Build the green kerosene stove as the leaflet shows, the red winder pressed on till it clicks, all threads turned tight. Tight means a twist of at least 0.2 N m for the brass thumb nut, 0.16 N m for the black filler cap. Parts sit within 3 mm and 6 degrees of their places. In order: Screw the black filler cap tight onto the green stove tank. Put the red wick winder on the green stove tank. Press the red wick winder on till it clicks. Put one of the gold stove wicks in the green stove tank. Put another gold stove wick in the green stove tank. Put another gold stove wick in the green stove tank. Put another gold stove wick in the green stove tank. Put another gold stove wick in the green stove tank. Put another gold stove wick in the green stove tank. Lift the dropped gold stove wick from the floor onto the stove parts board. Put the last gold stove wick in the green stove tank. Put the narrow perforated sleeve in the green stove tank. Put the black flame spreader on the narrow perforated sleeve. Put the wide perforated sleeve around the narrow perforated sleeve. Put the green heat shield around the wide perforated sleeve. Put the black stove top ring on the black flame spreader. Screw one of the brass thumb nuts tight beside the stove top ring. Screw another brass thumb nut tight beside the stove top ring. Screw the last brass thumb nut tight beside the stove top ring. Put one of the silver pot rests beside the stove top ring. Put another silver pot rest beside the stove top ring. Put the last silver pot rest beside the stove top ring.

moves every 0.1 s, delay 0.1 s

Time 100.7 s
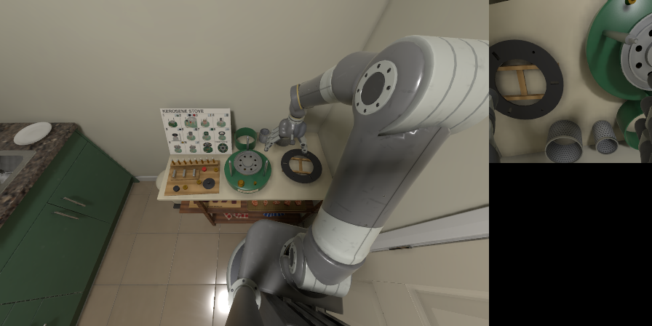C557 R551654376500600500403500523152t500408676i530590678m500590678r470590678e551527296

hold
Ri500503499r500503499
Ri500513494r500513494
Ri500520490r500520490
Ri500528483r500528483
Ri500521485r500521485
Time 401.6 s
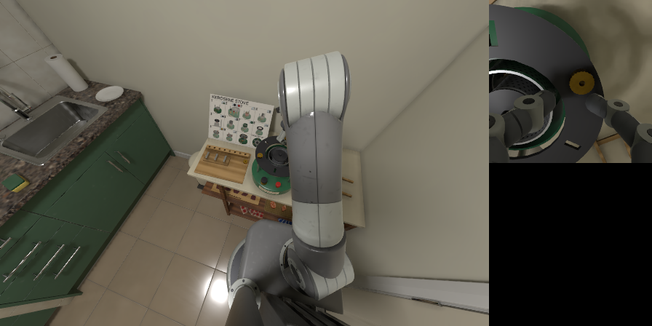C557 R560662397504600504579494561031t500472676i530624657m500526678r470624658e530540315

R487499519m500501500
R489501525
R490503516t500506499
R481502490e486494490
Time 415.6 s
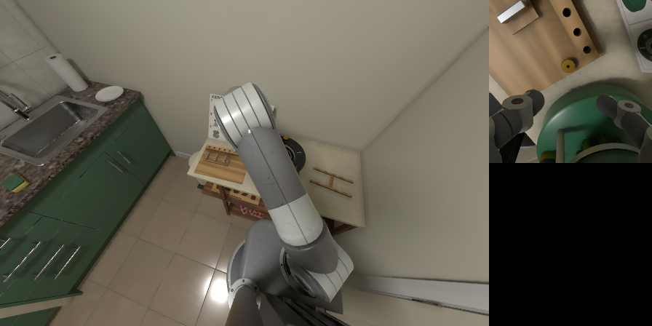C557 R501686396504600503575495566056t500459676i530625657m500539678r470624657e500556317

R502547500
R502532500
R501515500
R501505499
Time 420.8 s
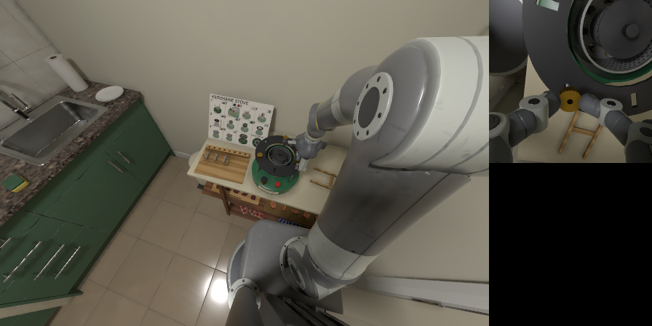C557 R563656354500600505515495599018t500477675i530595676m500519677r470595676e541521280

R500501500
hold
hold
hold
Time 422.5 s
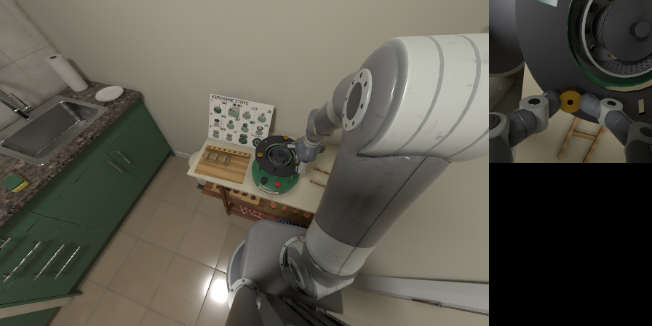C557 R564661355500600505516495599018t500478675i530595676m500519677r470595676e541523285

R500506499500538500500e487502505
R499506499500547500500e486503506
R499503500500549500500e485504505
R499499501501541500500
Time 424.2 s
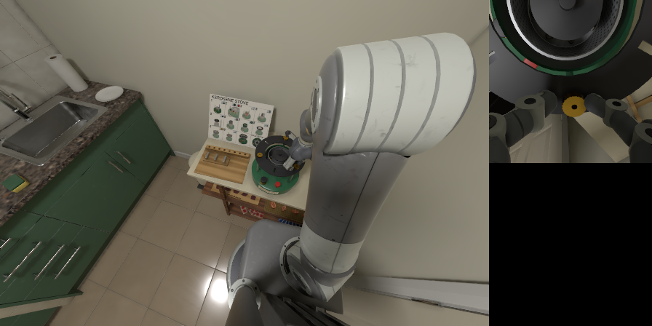C557 R560662355504600503585495553031t500473676i530595676m500527679r470596676e532524287

R507500487i500511494m500497499
R510500478
R506501476m500493498
R514500494m500491498
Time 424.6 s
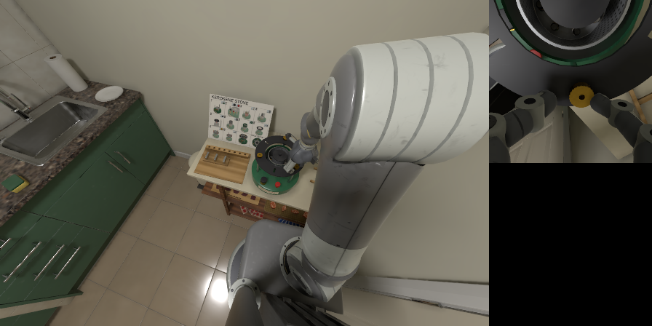C557 R561662350504600503585495553036t500473676i530608670m500532679r470608670e533523283

R526500516m500490497
R514500524i500504497m500496499r500504497
R494500521t500499500i500510493m500501501r500510493
R491499524m500503501
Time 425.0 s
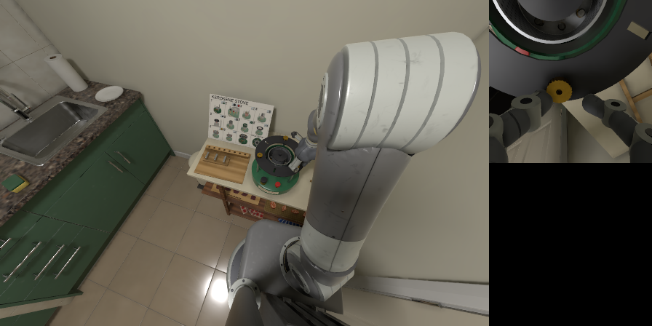C557 R566662354503600502585496553033t500467677i530610668m500523677r470610668e534525288

R496501525t500506499
R487501505t500507498
R476500481t500507498
R486499473t500502499i500503498r500503498
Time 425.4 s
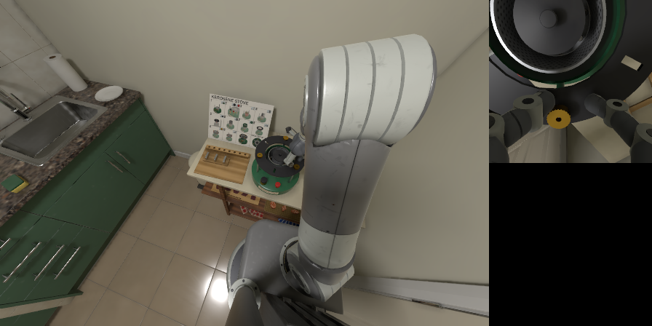C557 R561662358504600502585496552031t500472676i530618663m500526678r470618663e530526291

R505500479t500499500i500505496r500505496
R510502479
R506501477t500499501m500493499
R514499494m500492499r500503497
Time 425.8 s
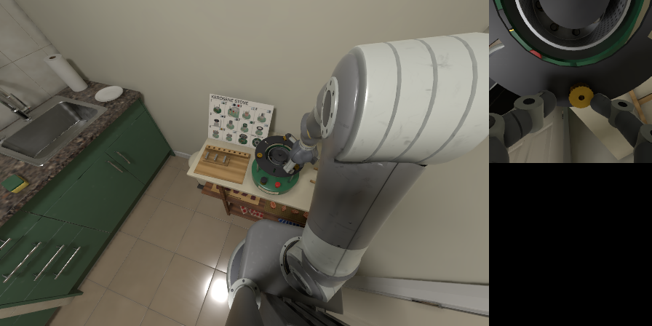C557 R561662349504600503585495553037t500472675i530623659m500532679r470621660e533523283

R526499516m500491499r500503497
R514501524m500497499r500504496
R494501521i500501499m500501500r500505496
R491499524e487508516
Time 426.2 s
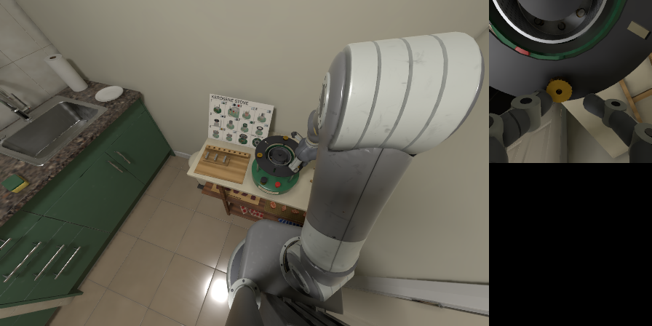C557 R566662354503600502585496552034t500467677i530623659m500524678r470621661e534524287

R496501525t500506498r500503497
R487501506t500507498i500502498
R476500482t500507498
R486499474t500502500i500503497
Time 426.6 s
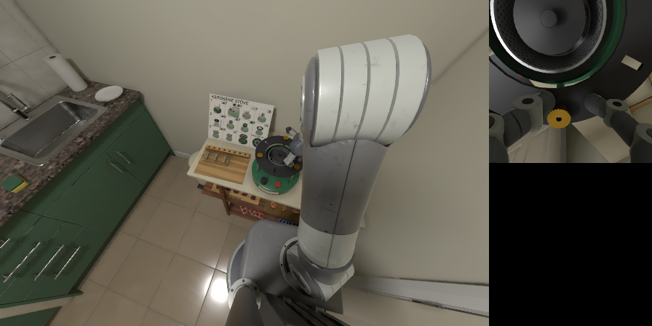C557 R561662358504600502585496552031t500472675i530622659m500526678r470624657e530527291

R505500479t500499500
R510502479
R506501477i500504496m500493499
R514499494m500492498
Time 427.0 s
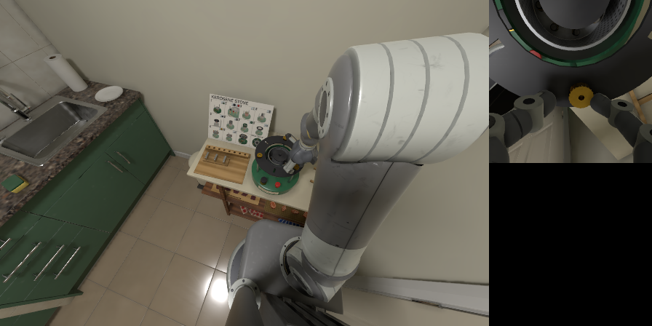C557 R561662349504600503585495552037t500472675i530622660m500532679r470624657e534523282

R526499516m500491498
R514501524i500503497m500497499
R494500521m500501500
R490499525t500504500
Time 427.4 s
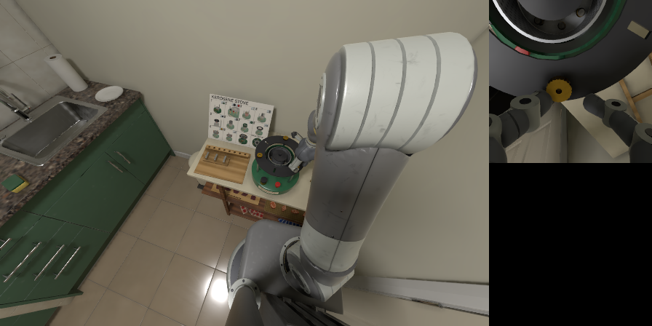C557 R567662354503600502585496553034t500467676i530622660m500524677r470624657e533525288

R495502525t500506500i500503497
R487502505t500507499
R476500481t500506499
R486499474t500502500i500503497
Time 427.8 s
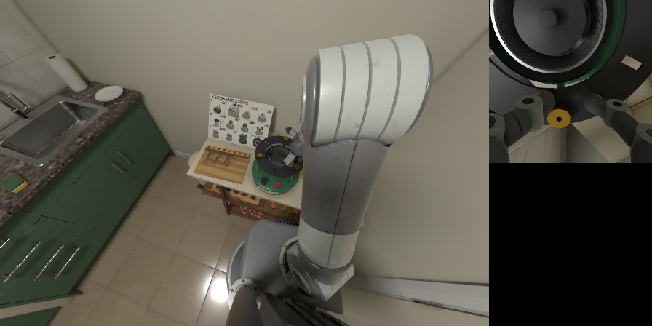C557 R561662358504600502585496552031t500472676i530621661m500526678r470624657e530527291

R505500479t500499500
R510502479
R506501477i500503497m500494499
R515499494m500492499
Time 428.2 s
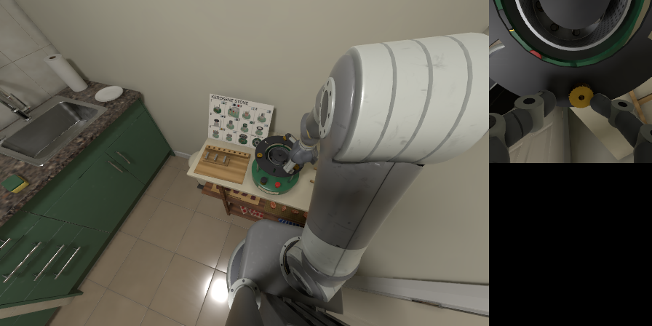C557 R561662349504600503585495553037t500472676i530619662m500532679r470624657e533523283

R526499516i500503497m500491499
R514501524i500503497m500497500
R494501521i500503497m500501500
R490499524e487508516
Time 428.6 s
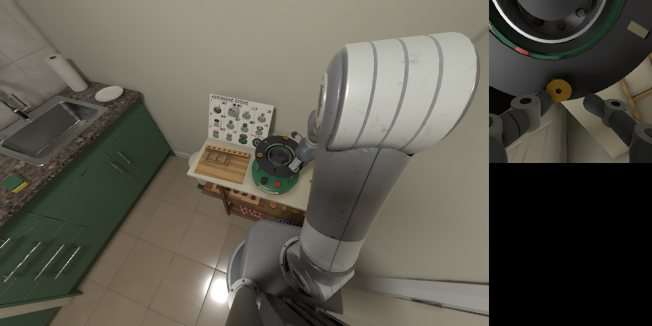C557 R567662354503600502585496553034t500467676i530617664m500524678r470624657e533525288

R495501525t500506499
R487501506t500507499
R476501482t500507499i500506495
R486499474t500502500
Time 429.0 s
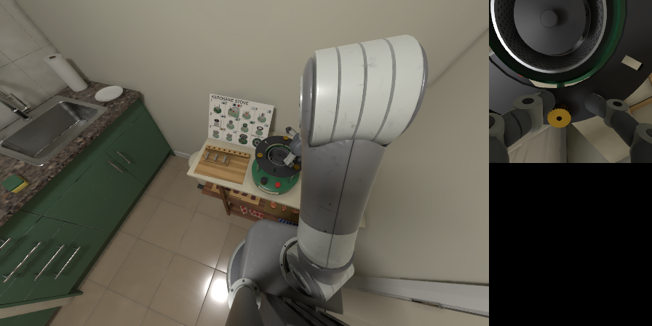C557 R561662358504600502585496552031t500471676i530616665m500526678r470624657e529527291

R505500479t500499500
R510502479i500505496
R506501477i500505496m500494499
R514499494i500505496m500492498
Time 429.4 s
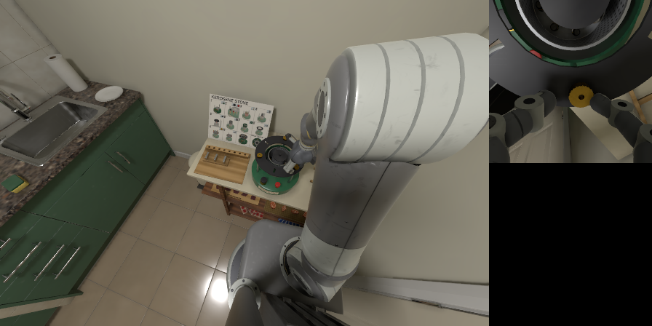C557 R561662349504600503585495553037t500472676i530620661m500532679r470624657e532523283

R526499516i500504496m500491498
R514501524m500497499
R494500521i500503497m500501500
R491499524m500502501
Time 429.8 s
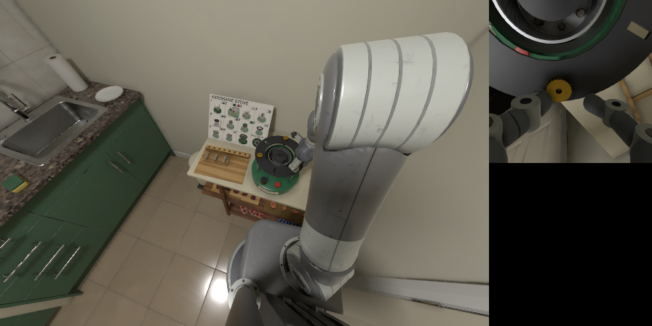C557 R567662354503600502585496553034t500467677i530621660m500525677r470624657e533525288

R496501525t500506499
R487502505t500507499i500504496
R475501482
R485499474t500502500
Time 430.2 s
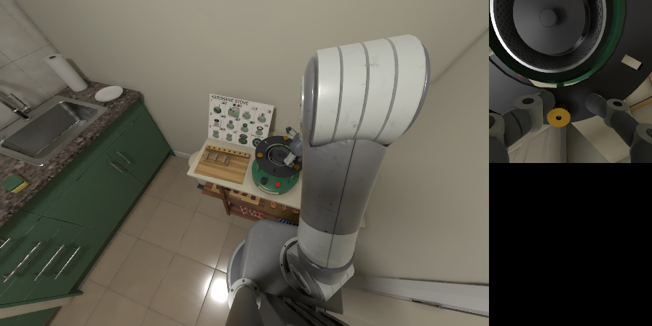C557 R561663358504600502585496552032t500472676i530622659m500527678r470624657e529527291

R505499479t500499500i500503497
R511502479i500503497m500497499
R507501477m500493498
R514499494m500492498
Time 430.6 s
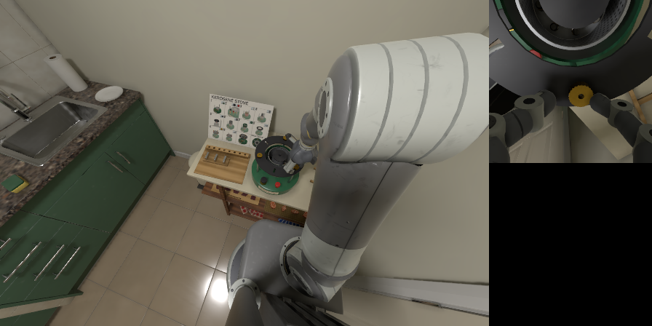C557 R561662349504600503585495552037t500472676i530621660m500532679r470624657e532523283

R525499516i500503497m500492498
R514501525m500499500e491510523
R494501521e487508516
R490499524i500503497
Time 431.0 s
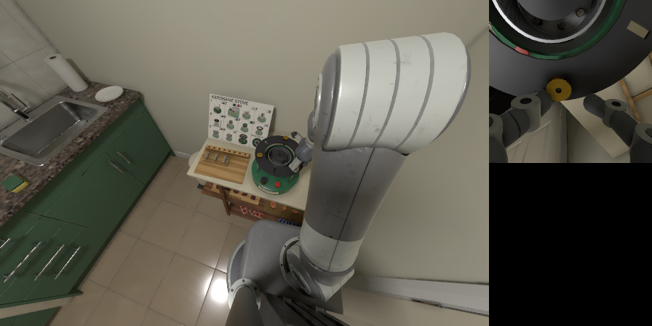C557 R567662354503600502585496552035t500466677i530620661m500525678r470624657e532525288

R497501524t500506499m500502500
R500503504500500501500t500507499i500503497
R497503480500500502500i500503497m500501500
R497501477500500501500t500506498i500503497
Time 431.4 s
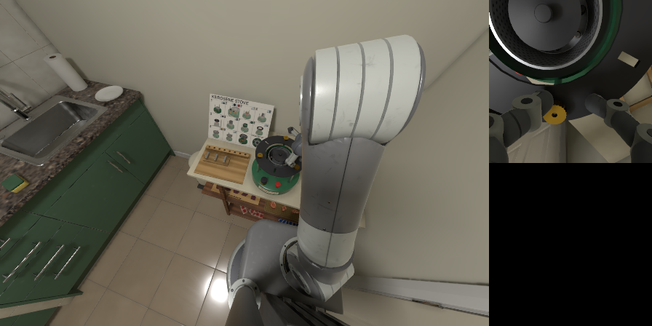C557 R564663358503600502585497552034t500469676i530619662m500527678r470624657e530527292

Ri500507494
R500501500t500501499
Rt500499500i500508493
R498499500t500499501i500503497
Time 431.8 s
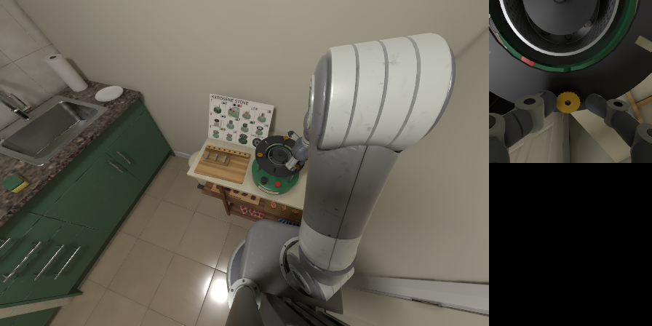C557 R564663355502600502585497552030t500473675i530623658m500527678r470624657e532525289

R488499502500500499500t500499501
R479499503501500498500
R490499496
R507500486
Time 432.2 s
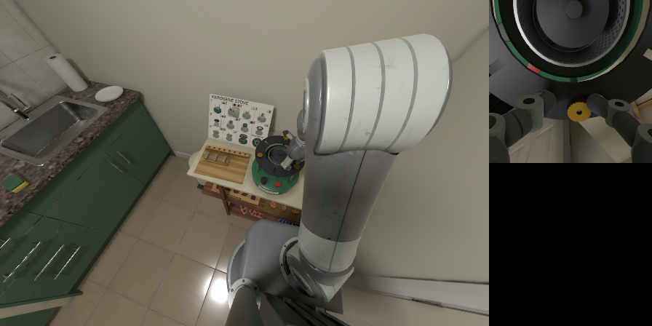C557 R558662355504600503585495553033t500472676i530625657m500528678r470624657e530525287

R511501479m500497500
R506501477m500494499
R514500495m500492499
R526499516m500491498
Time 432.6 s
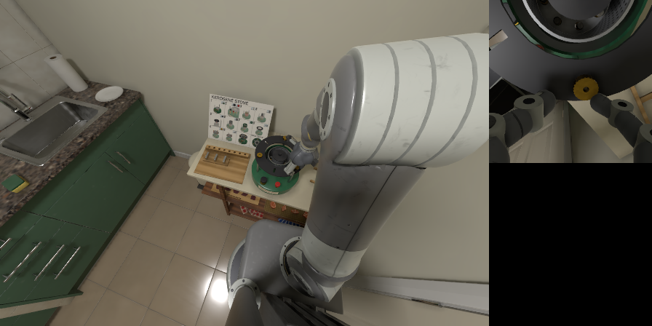C557 R562662349504600503585495553036t500472676i530625657m500531679r470624657e533523283

R515500523m500496499
R494500520m500501500
R490500525
R495502525t500506499
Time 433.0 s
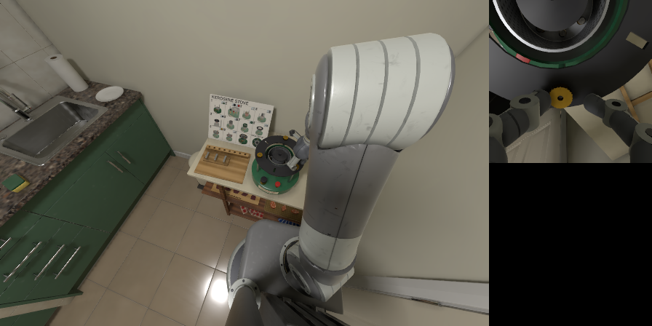C557 R565662357504600502585496553035t500467677i530625657m500525678r470624657e532525290

R487502505t500507498
R476500481t500506498
R486499474t500501499
R505500479t500499500
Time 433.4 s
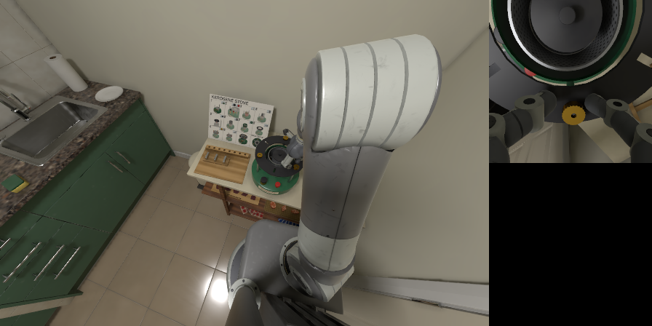C557 R559662356504600503585495553030t500473675i530625657m500526678r470624657e530526290

R510502479
R506501477m500495499
R514500494m500493499
R526500516m500492499
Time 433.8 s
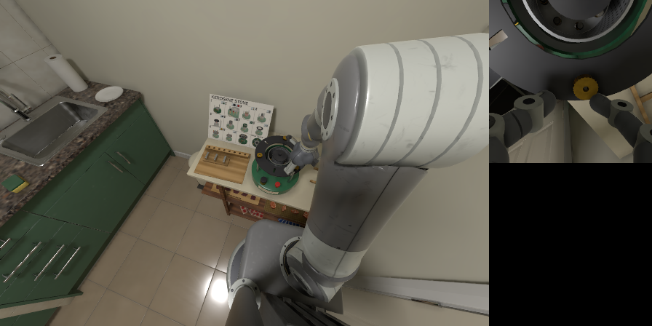C557 R562662349504600503585495553035t500472675i530625657m500530679r470624657e533523283

R514501524m500497500e491509523
R494500520m500501500
R490499525t500504500
R495502525t500506500
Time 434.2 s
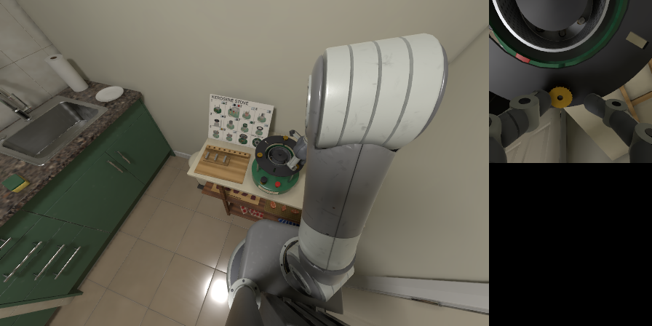C557 R566662357504600502585496553035t500467676i530625657m500526678r470624657e531526291

R487502505t500507499
R475500481t500506499
R485498474t500501500
R505500479t500499500
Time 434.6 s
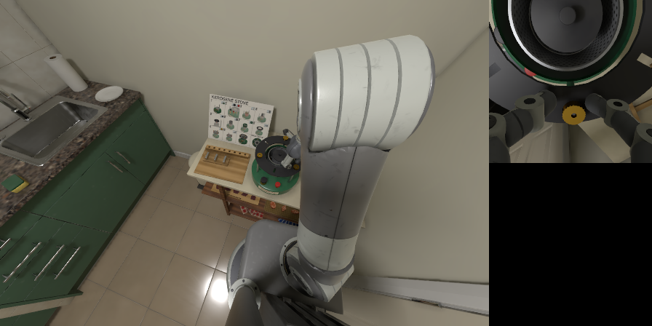C557 R559662356504600503585495553031t500473676i530625657m500527678r470624657e529526290

R511502480
R507502477m500496499
R514500494m500494499
R525500516m500493499
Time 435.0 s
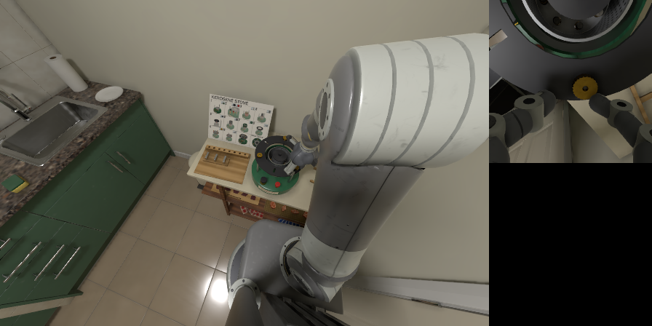C557 R564662350504600504585495553033t500472676i530625657m500528678r470624657e533523284

R514501524m500498500
R494500521
R491499524m500501500
R495501525t500506499
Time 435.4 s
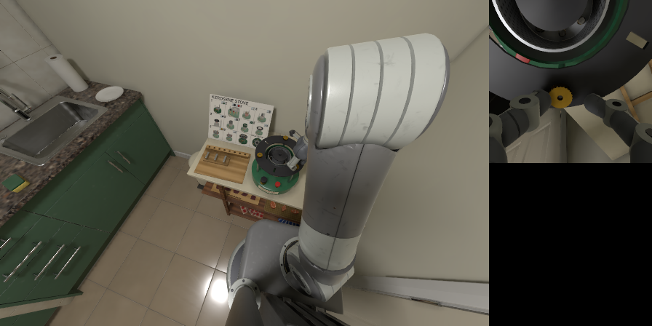C557 R565662357504600502585496553035t500467677i530625657m500525678r470624657e531526291

R487502506t500507499m500501500
R476501482t500506499
R485499474t500501499
R505499479t500499500
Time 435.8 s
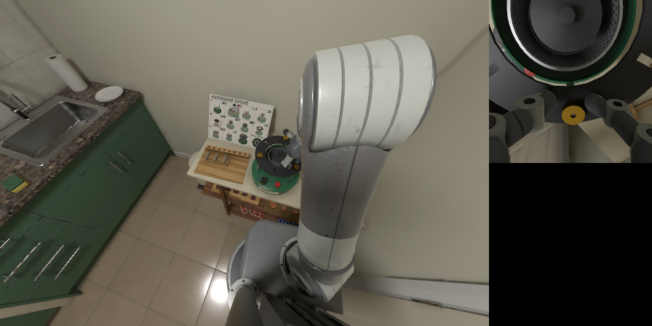C557 R559662356504600503585494553032t500473676i530625657m500528678r470624657e530525288

R510501479
R506502478
R515501493499501500500m500495499
R526500516m500494499
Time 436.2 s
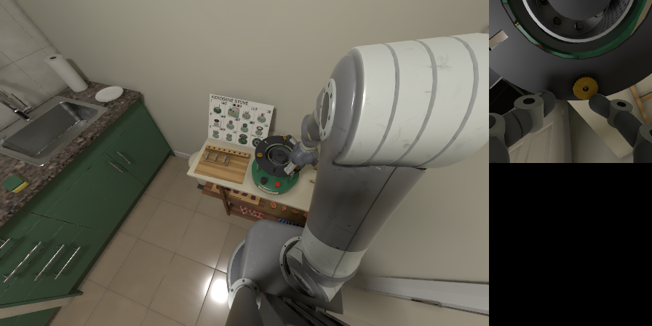C557 R562662349504600503585495553034t500472676i530625657m500530678r470624657e533523283

R514501524m500497500e491510524
R494501520m500500501
R490500525
R496502527t500505499m500501500
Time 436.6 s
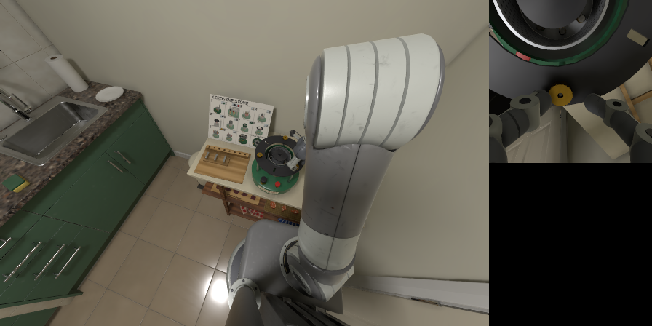C557 R565662357504600502585496553035t500467676i530625657m500526678r470624657e531526291

R499503504500500501500t500506499
R496502479499500502500t500506499
R496500477t500505499
hold
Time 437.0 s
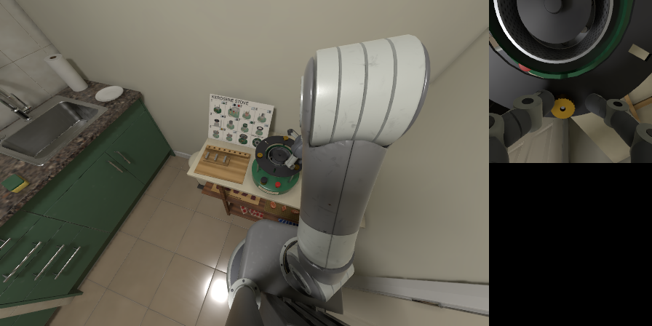C557 R564663356502600501585497552032t500471676i530625657m500527678r470624657e530527292

R500501500t500501500
Rt500498500
hold
hold
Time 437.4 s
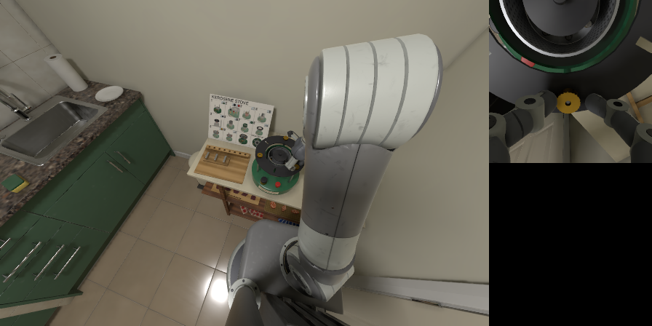C557 R564663355502600501585497552031t500472676i530625657m500527678r470624657e530526290

hold
R501500499
hold
hold
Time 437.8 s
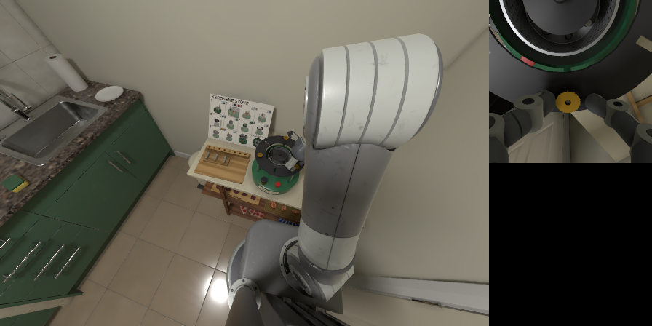C557 R564663355502600501585497552032t500471676i530625657m500527678r470624657e530526290

hold
R499500499500502500500t500503500m500496500
R500499499500504500500t500504500m500495500
R500499499500501500500m500495500
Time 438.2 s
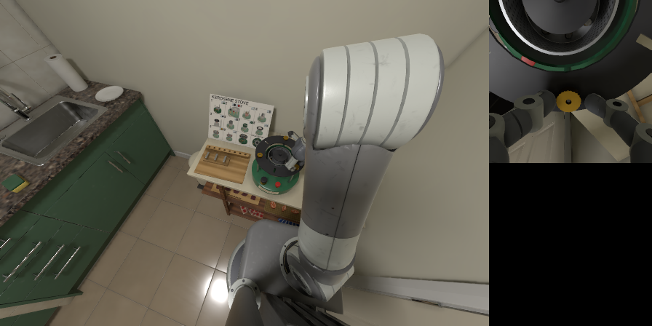C557 R564663354502600501586497551029t500472675i530625657m500525678r470624657e530526290

R500500500500497500500t500504500m500495500
Rt500504500m500495500
Rt500499500m500495500
Rt500504498i500499501m500492497
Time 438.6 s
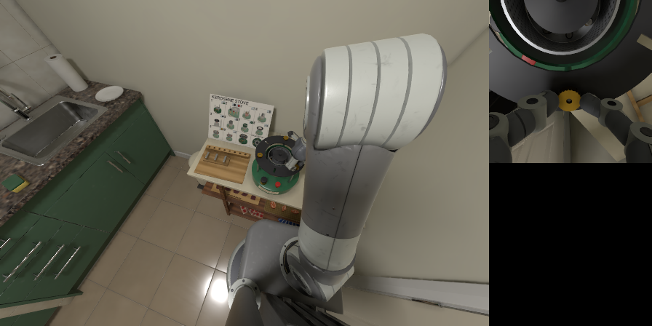C557 R564663354502600501585497552022t500475676i530625657m500520679r470624657e531526289

Rt500515495i500493506m500478490r500494505
Rt500525489m500465481r500493506
Rt500527488i500492506m500463479r500492506
Ri500492506m500462479r500492506
Ri500492506r500492506
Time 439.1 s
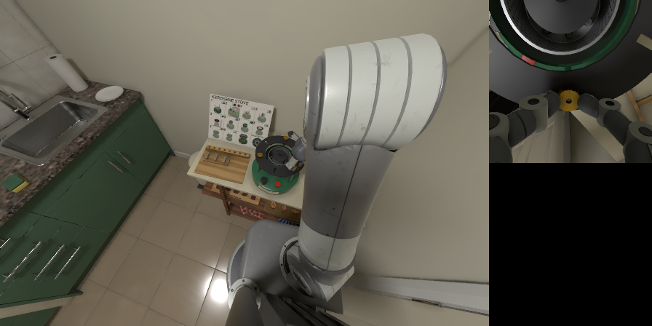C557 R564663354502600501585497552017t500477675i530618662m500518677r470618662e531526289

Rt500522491i500492505m500469484r500492505
Ri500492505m500471484r500492505
Ri500492505m500470483r500492505
Rt500517492i500492505m500469482r500492505
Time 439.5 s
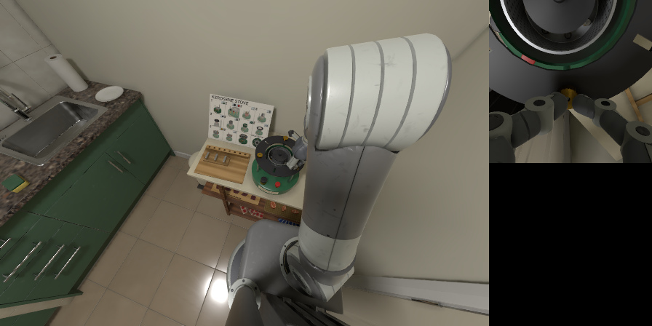C557 R564662355502600501585497552004t500485672i530608669m500512675r470608669e531525289

Ri500492505r500492505
hold
hold
hold
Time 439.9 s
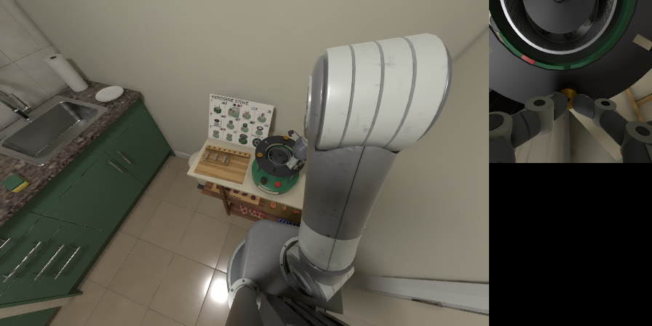C557 R564662355502600501585497552004t500485672i530599675m500512675r470599675e531525289

R500504499500503500500
R500504499500520500500
R500504499500539500500
R500504499500548499500
